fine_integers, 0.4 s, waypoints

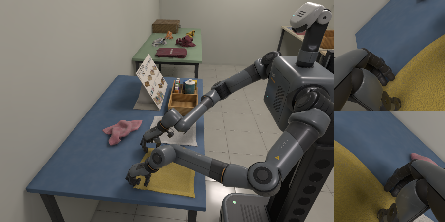R 677 37 19, 1 1 -100, 100 6 2, 34, tips 17 21 123, 26 72 125, 6 71 124, -13 40 67. L 691 254 19, 2 -1 -100, -99 11 -2, 33, tips 16 -22 124, 26 -71 125, 6 -71 124, -13 -40 67. Base. Camera 500 901 789, 9 -85 -52, -99 -11 -1
67749,3670,1876,21550,22821,294,3400,1652,2105,12345,2577,7162,12462,560,7150,12448,-1311,4031,6675,69125,25435,1910,-20911,23266,-336,3324,1615,-2158,12411,2575,-7145,12482,560,-7120,12443,-1309,-4006,6667,0,0,0

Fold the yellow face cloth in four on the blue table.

67352,3627,1676,21566,22824,262,2125,1650,2713,12346,2553,6405,12468,560,6376,12448,-1309,3994,6707,68706,25592,1710,-20914,23257,-364,1853,1652,-2871,12375,2446,-6236,12493,560,-6337,12445,-1310,-4006,6699,-25,-1,9
